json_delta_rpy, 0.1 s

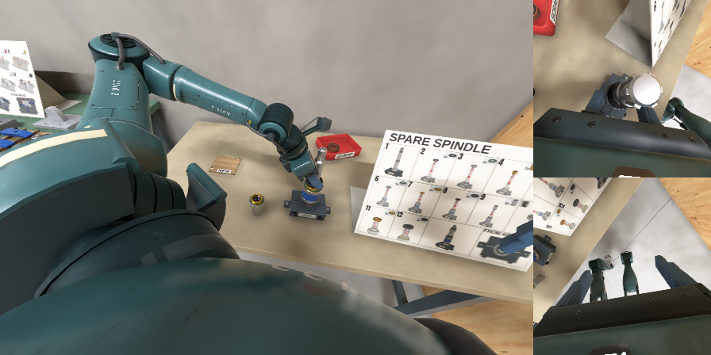R 387 -155 274, 0 0 -100, 0 -100 0, 110. L 422 211 146, 44 -35 -83, -63 -78 0, 47. Base. Head 46 46. Camera 85 58 503, 48 50 -72, 72 -69 0

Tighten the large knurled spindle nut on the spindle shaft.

{"left": {"position": {"x": 0.1, "y": -0.4, "z": 0.1}, "rotation": {"roll": 0.7, "pitch": 0.0, "yaw": -7.3}, "grip": 0.34}}
